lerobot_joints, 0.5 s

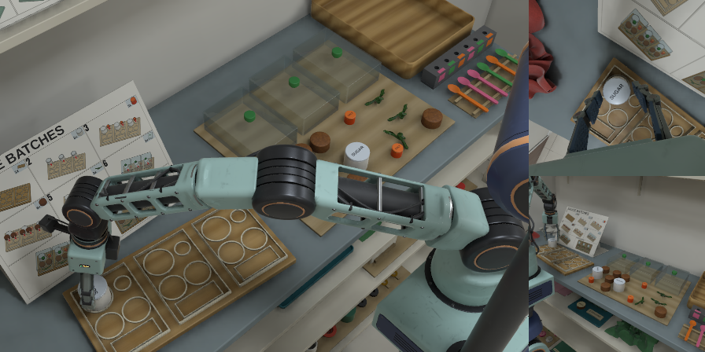R joints -51 62 -17 57 19 54 -11, 539 487 82, 12 12 -99, 71 -71 0, 68. Torso joints 422. Base. Camera -168 673 1251, 46 -42 -79, -67 -74 0
{"j1.pos": -51.2, "j2.pos": 62.1, "j3.pos": -16.5, "j4.pos": 56.7, "j5.pos": 18.6, "j6.pos": 53.6, "j7.pos": -10.6, "grip.pos": 49, "t1.pos": 421.9, "forward.pos": 0.0, "left.pos": 0.0, "turn_left.pos": 0.0}

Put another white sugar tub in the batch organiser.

{"j1.pos": -50.1, "j2.pos": 49.4, "j3.pos": -18.1, "j4.pos": 73.1, "j5.pos": 18.7, "j6.pos": 52.0, "j7.pos": -16.7, "grip.pos": 52, "t1.pos": 420.9, "forward.pos": 0.0, "left.pos": 0.0, "turn_left.pos": 0.0}
